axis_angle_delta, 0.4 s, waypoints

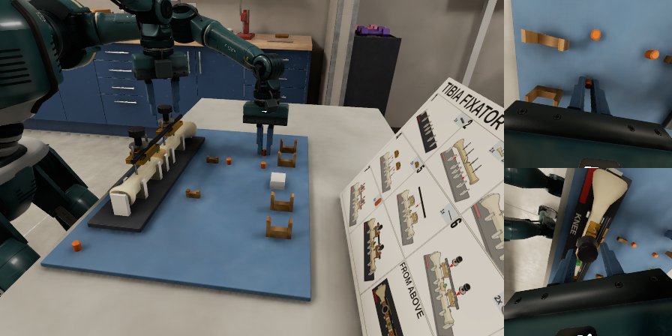R 372 72 989, 0 0 -100, 82 57 0, 42. L 601 150 867, 0 -11 -99, -100 0 0, 11. Base. Camera 679 -619 1225, -12 87 -47, 99 15 2

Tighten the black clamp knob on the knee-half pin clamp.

right position: 0.0 0.0 1.9; rotation: 0.02 -0.06 -1.00 0.2
left position: 0.0 0.0 0.1; gripper: 0.0
base: 0.0 0.0 0.0
